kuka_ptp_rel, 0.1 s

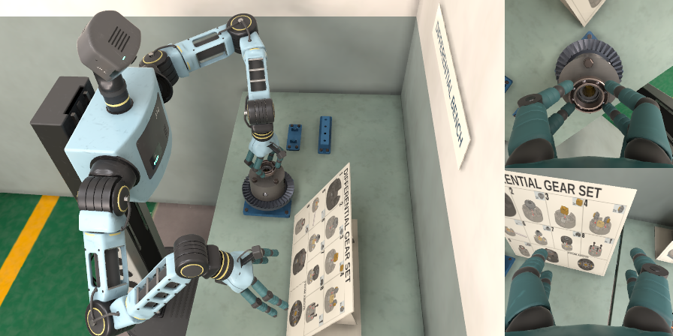R joints 1 44 25 133 -121 90 -86, 469 -340 260, 69 19 -70, 27 -96 0, 112, tips 18 -66 131, 19 65 131, -19 65 132, -19 -66 131. L joints 100 37 -103 117 -86 80 -56, 394 91 158, 0 0 -100, -70 -71 0, 42, tips 19 29 130, 19 -29 130, -19 -29 130, -19 29 130. Torso joints 726. Base. Camera 576 -836 1223, -16 64 -75, 99 14 -8

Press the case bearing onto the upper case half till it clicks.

R: GRIP(111.2)
L: PTP_REL {A1 -0.27, A2 -0.04, A3 -0.20, A4 -0.08, A5 -0.34, A6 -0.23, A7 0.00}
L: GRIP(26.5)
